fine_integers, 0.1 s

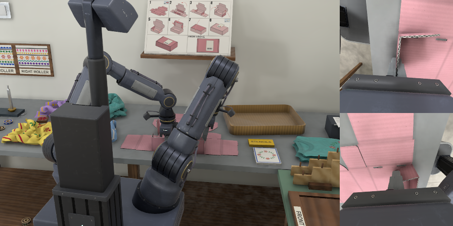R 458 -256 55, -2 18 -98, -100 -9 0, 0. L 394 -107 28, 2 0 -100, 100 8 2, 3. Base. Camera -1016 -443 801, 90 21 -39, 22 -98 -1
45840,-25615,5505,-22200,20336,2058,0,39390,-10711,2788,21250,22993,169,255,0,0,0

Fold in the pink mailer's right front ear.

44589,-22750,5429,-22173,20321,2077,15,39300,-10665,1814,21318,23032,27,23,5,-10,2
